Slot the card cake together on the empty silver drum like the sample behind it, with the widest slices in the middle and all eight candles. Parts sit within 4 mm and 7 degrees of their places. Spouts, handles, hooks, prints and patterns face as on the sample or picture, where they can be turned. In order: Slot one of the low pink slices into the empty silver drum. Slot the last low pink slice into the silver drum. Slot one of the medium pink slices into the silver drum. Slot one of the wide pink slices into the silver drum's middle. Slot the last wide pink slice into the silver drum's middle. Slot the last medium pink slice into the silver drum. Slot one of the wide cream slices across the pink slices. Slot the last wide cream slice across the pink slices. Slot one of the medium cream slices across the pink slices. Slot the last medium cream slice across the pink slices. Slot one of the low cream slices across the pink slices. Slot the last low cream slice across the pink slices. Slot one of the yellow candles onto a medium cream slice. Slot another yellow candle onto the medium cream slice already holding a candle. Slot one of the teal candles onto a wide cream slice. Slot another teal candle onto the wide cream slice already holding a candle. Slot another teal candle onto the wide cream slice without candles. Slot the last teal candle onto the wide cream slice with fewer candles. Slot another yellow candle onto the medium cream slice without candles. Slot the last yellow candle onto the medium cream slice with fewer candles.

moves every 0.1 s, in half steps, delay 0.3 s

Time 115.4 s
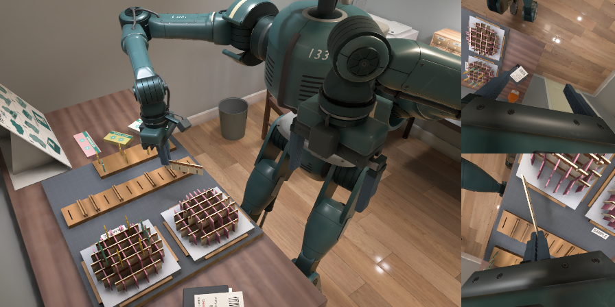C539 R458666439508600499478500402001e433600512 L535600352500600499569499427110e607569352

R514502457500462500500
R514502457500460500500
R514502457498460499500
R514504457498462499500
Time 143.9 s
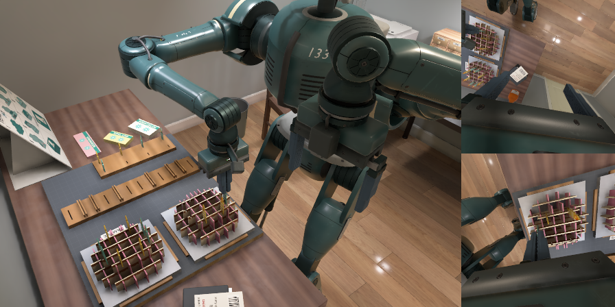C539 R497664412502600499417502444001e443602466 L535600352500600499569499427110e607569352

hold
R500490500
R500474500
R498452503
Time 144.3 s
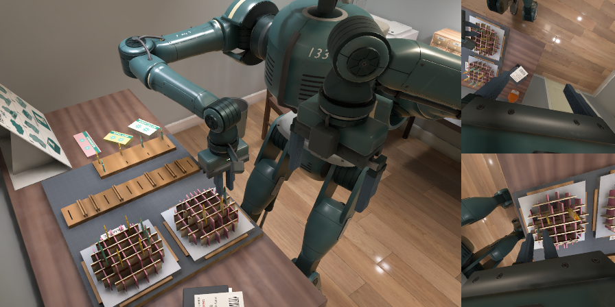C539 R497664412502600499417502444018e443602466 L535600352500600499569499427110e607569352

R496434507
R488438518
R480458535
R463482557e474484562
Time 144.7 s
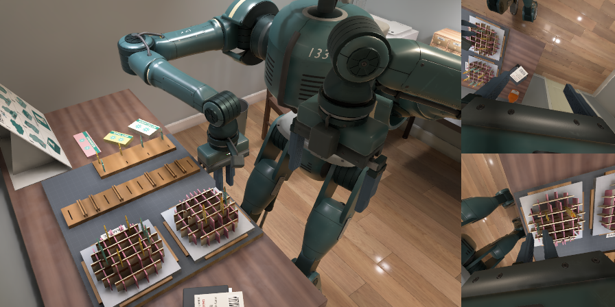C539 R497659412502600499417502444018e443599467 L535601352500600499569499427110e607569352

R450502577
R443516587
R443520592502500501500
R442518593
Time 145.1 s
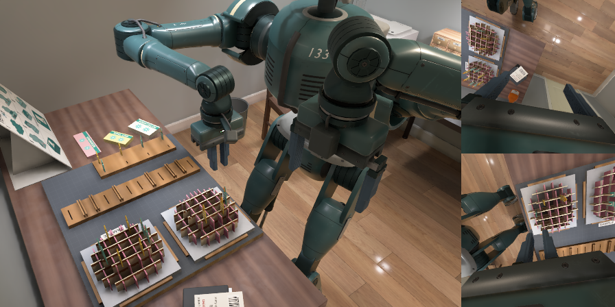C539 R492649420502600499417501444018e439594475 L535601352500600499569500427110e607569352

R440518592
R440518592
R440518595
R440518595e536502636
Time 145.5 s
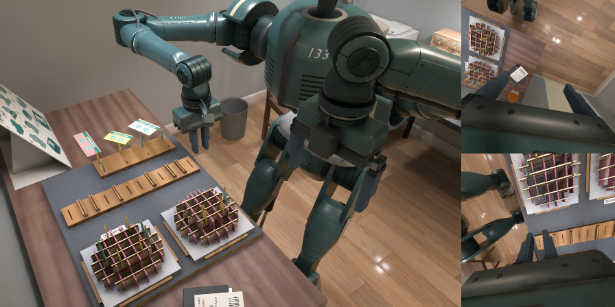C539 R480653439502600499417501444018e433596500 L535600352500600499569500427110e607569352

R442518593
R440516592
R441516590
R441516590
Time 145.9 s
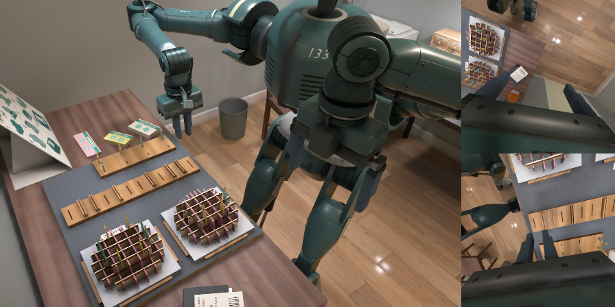C539 R467657460502600499417502444018e437598530 L535600352500600499569500427110e607569352

R444518590
R452528576
R464546555
R476558532502500501500
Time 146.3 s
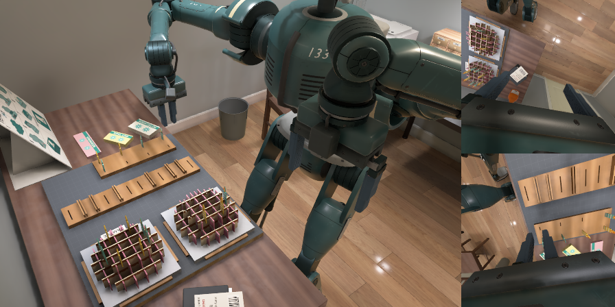C539 R453660479502600499417501444018e452599555 L535601352500600499569500427110e608569352

R487562516
R495554504
R500542500
R500526500
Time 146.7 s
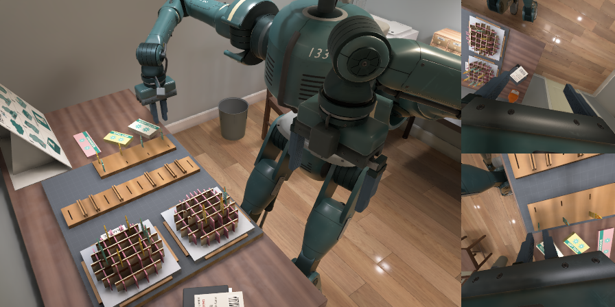C539 R445669492502600499417501444018e461599564 L535600352500600499569499427110e608569352

hold
hold
hold
hold
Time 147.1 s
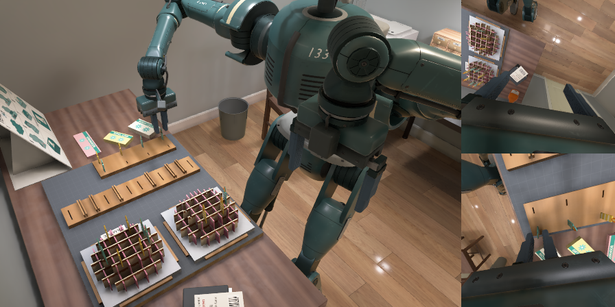C539 R445679493502600500417501444018e459599563 L535600352500600499569499427110e607569352

R501500498500500500481
hold
R500500500
hold
R500496500
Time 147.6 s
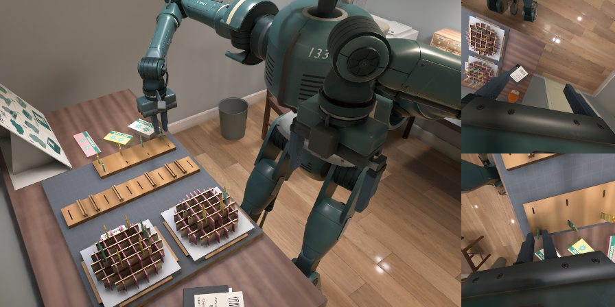C539 R445679493501600500417501444013e459599563 L535600352500600499569499427110e607569352

R500484500
R501468498
R502450494
R505440484
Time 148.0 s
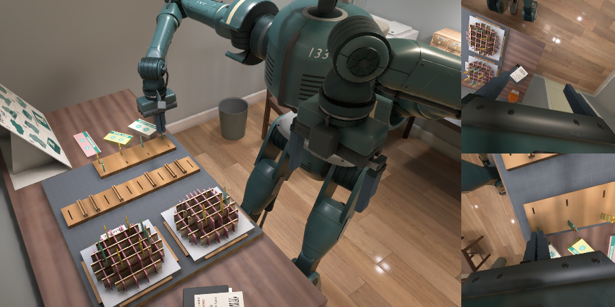C539 R445679493501600500417501444001e459599563 L535600352500600499569499427110e607569352

R512440463
R521448439
R526464419
R531478405e425502413
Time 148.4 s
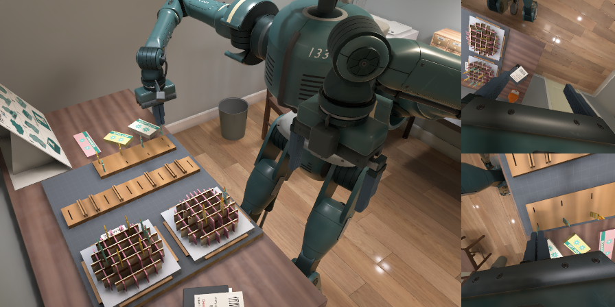C539 R445669491501600500417501444001e460599564 L535600352500600499569499427110e607569352

R531488401499500502500e427496400
R533494402e437494392
R533496402e447496387
R534494400
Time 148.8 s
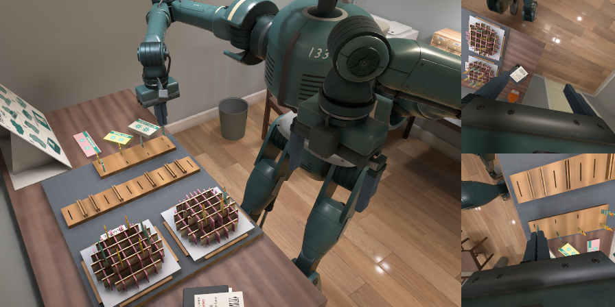C539 R451660475502600500417501444001e448600550 L535600352500600499569499427110e608569352

R534496400
R533496402
R533496402
R534494400
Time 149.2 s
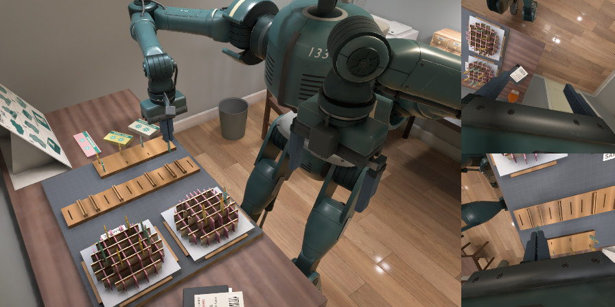C539 R458659453501600500417501444001e436598525 L535600352500600499569499427110e608569352

R534494400e507494390
R532496399e515494393
R531496401e525494397
R532498404
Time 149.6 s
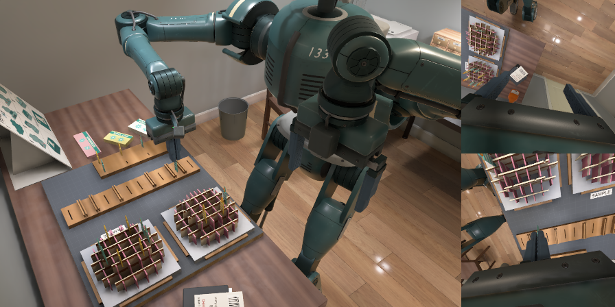C539 R466658432501600500417501444001e433599500 L535600352500600499569499427110e607569352

R530500410
R527504422
R517510449
R508514474500500500500
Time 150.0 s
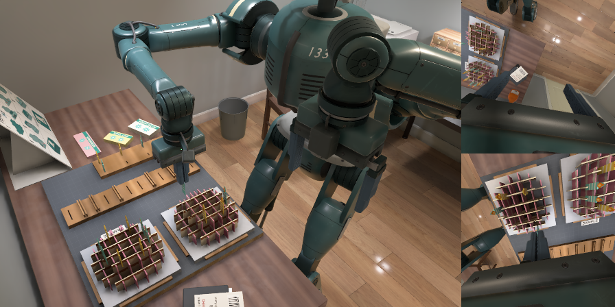C539 R473657410501600500417501444001e438598477 L535601352500600499569499427110e608569352

R503510492
R501502498
hold
hold
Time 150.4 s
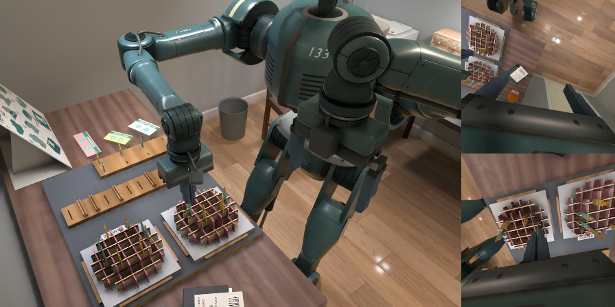C539 R477659398501600500417501444001e443599466 L535600352500600499569499427110e608569352

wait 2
R500502500498500499500
R497506501497498498500
R497510501497498498500
R500512500
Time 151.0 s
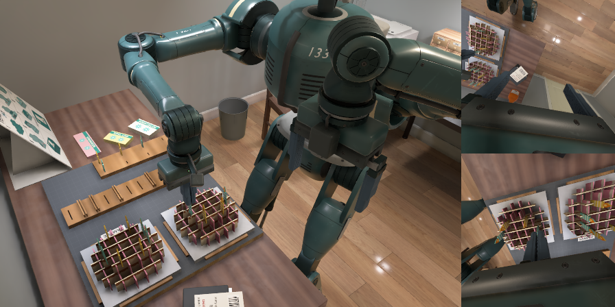C539 R477659398501600500417501444001e444599466 L535600352500600499569499427110e608569352

R500512500
R500510500
R500510500
R500512500
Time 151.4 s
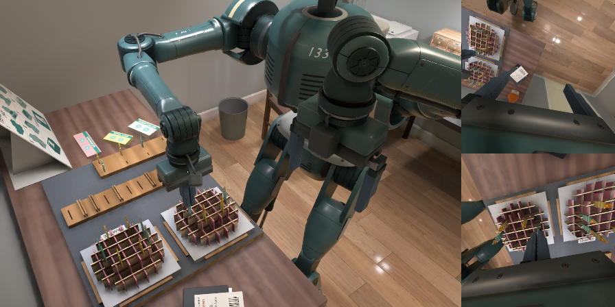C539 R477661398502600498418501443001e443601467 L535600352500600499569499427110e608569352

R500510500
R500508500
hold
hold
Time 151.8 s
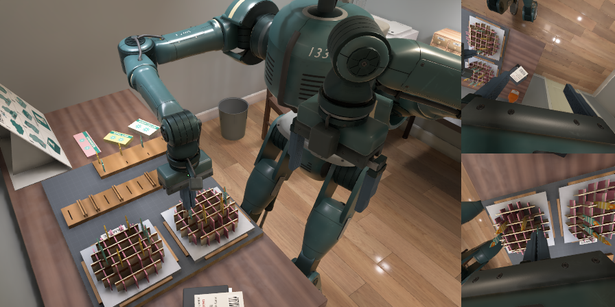C539 R477664398502600498418501443001e443602467 L535600352500600499569499427110e608569352

R500500500500500500517
hold
hold
hold
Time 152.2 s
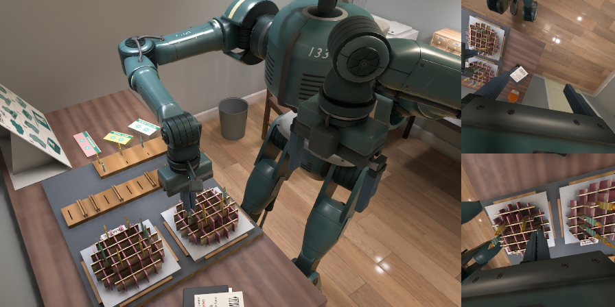C539 R477665398502600498418501443001e443602467 L535600352500600499569499427110e608569352

hold
R500490500
R500474500
R498452503
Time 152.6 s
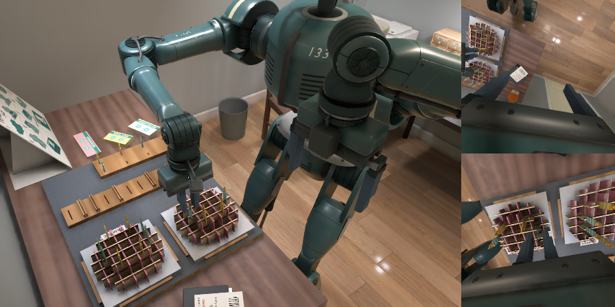C539 R477665398502600498418501443018e443602467 L535600352500600499569499427110e608569352

R497434508
R490436520
R480456537
R468482560
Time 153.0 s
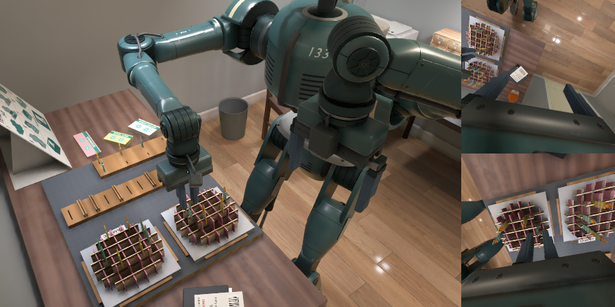C539 R476659398502600498418501443018e443600467 L535601352500600499569499427110e608569352

R455504580
R449516593
R448518598
R448518598502500501500
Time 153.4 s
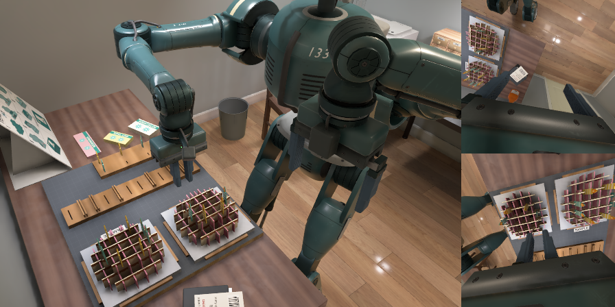C539 R472649406502600498418501443018e439595475 L535601352500600499569500427110e608569352

R447518596
R447518596
R448518598e509504611
R448518598e518502607
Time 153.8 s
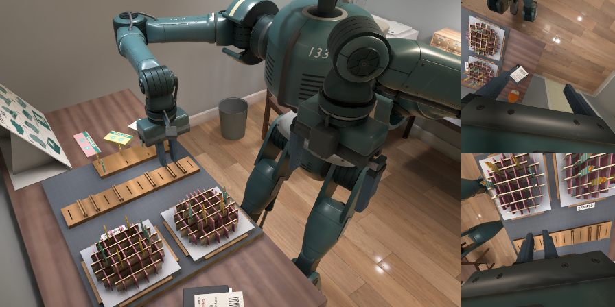C539 R461653427502600498418500443018e433597498 L535600352500600499569500427110e608569352

R447516596502502501500e527502606
R447516596e534502601
R448516598
R449518596
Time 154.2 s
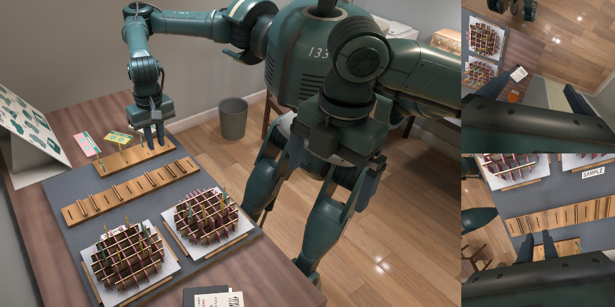C539 R450657448502600498418500443018e435599523 L535601352500600499569500427110e608569352

R452518593
R457528577502500501500
R467544557
R480556535
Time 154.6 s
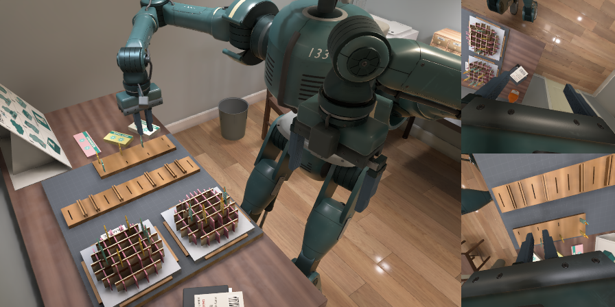C539 R438660469501600498417500444018e444599545 L535600352500600499569500427110e607569352

R489562517
R497556505
R500544500
R500526500
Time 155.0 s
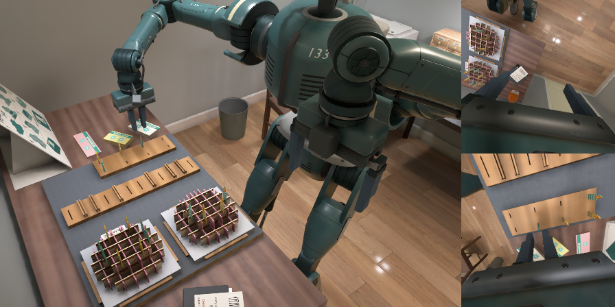C539 R431669482501600499417500444018e451600554 L535600352500600499569499427110e607569352

hold
hold
R500500500500500500481
hold
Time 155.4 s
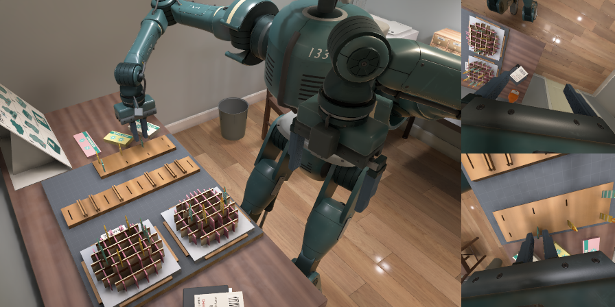C539 R430679483501600499417500444018e450601553 L535600352500600499569499427110e607569352

R500500500
hold
hold
R500490500
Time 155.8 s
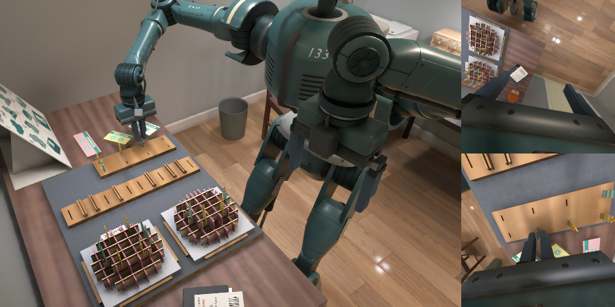C539 R430679483501600499417500444005e450602553 L535600352500600499569499427110e607569352

R500476500
R505460496
R510446492
R523442476
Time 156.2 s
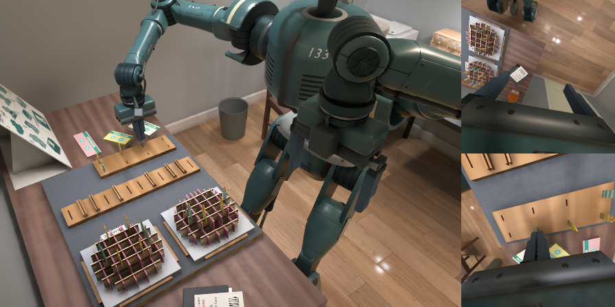C539 R430678483501600499417500444001e450601553 L535600352500600499569499427110e607569352

R541448455
R558462437
R568476429e458496439
R573484426e455494426
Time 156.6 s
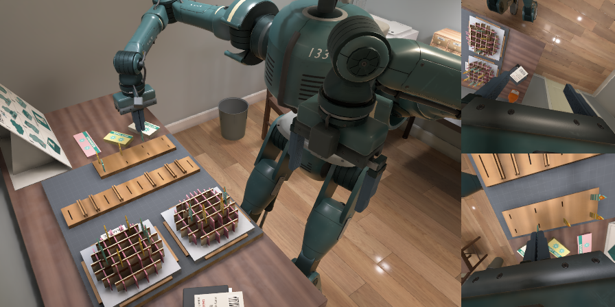C539 R433668481501600499417500444001e450600553 L535600352500600499569499427110e607569352

R574490424500500500500
R574494424
R572492423
R571492424
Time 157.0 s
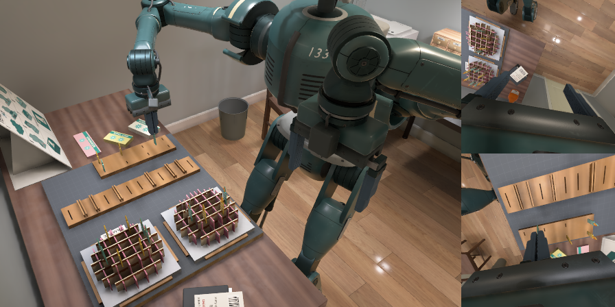C539 R447661466501600499417500444001e442600541 L535600352500600499569499427110e607569352

R572492423e480494384
R574492424
R571492424
R572494423
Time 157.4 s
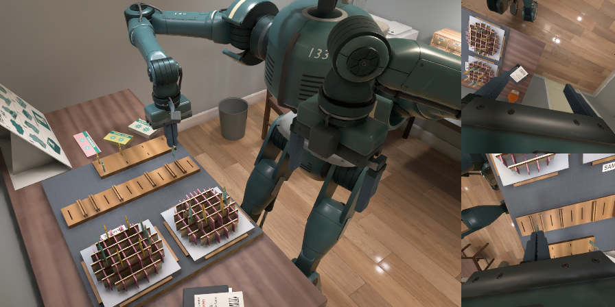C539 R463660449501600500417500444001e434600519 L535600352500600499569499427110e607569352

R572494423
R569496428
R565498433
R550504449
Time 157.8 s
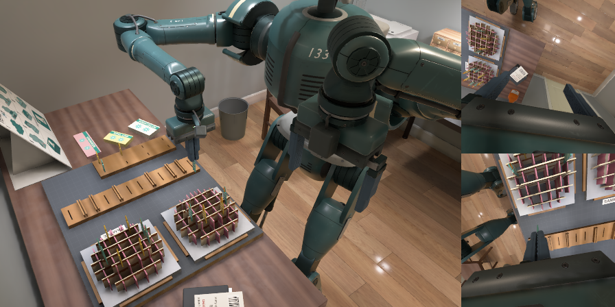C539 R479658433501600500417501444001e434600493 L535600352500600499569499427110e607569352

R529512471
R510512488
R502506497501500498500
hold
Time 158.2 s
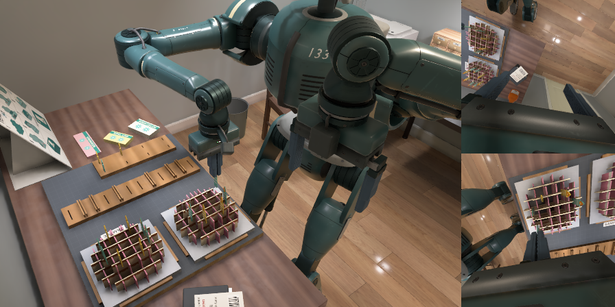C539 R492658419501600500417501444001e440600473 L535601352500600499569499427110e607569352

hold
hold
R500502500501500503500
R501504498502500504500
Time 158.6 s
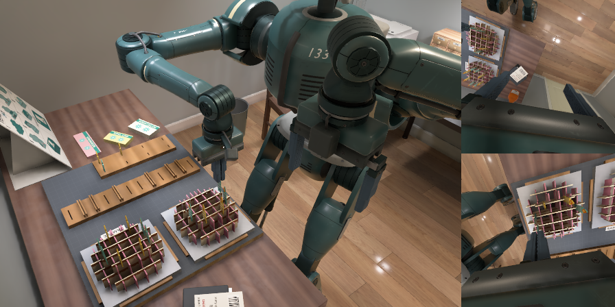C539 R494659417501600501417502444001e441601471 L535600352500600499569499427110e607569352

R502508497502500504500
R501510498
R500510500
R500510500
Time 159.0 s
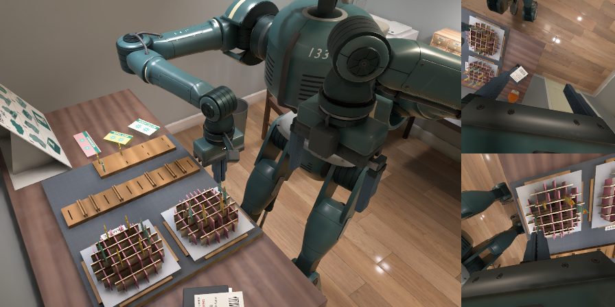C539 R494660417500600502417501444001e441601470 L535600352500600499569499427110e607569352

R500512500
R500512500
R500508500
R500506500
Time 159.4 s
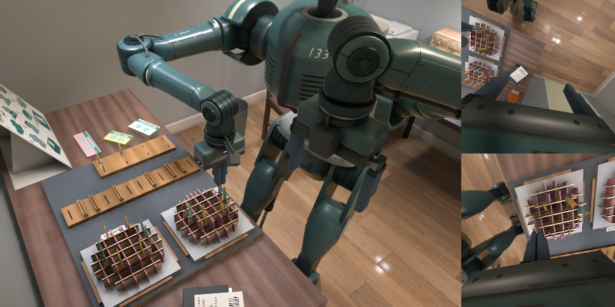C539 R494662417499600502417500444001e442602469 L535600352500600499569499427110e607569352

R500504500
hold
hold
hold
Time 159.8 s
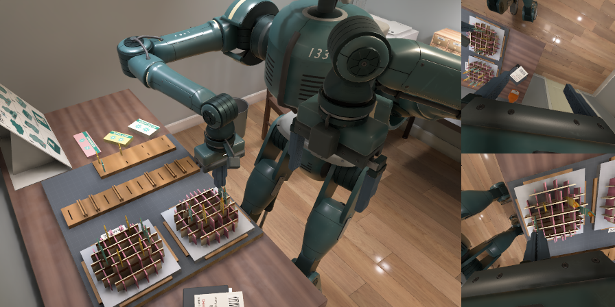C539 R494664417499600502417500444001e442603469 L535600352500600499569499427110e607569352

hold
hold
hold
hold
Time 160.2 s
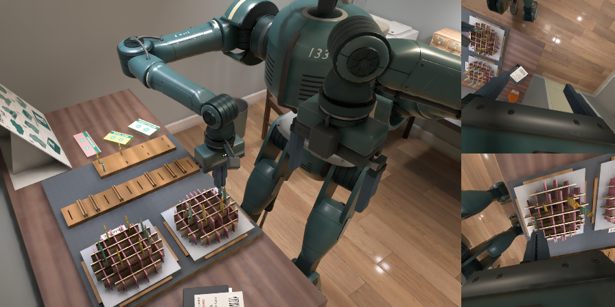C539 R494664417499600502417500444001e442603469 L535600352500600499569499427110e607569352

hold
hold
hold
hold
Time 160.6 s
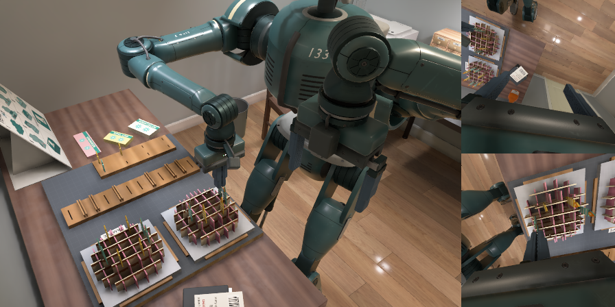C539 R494664417499600502417500444001e442603469 L535600352500600499569499427110e607569352

R500500500500500500517
hold
hold
hold
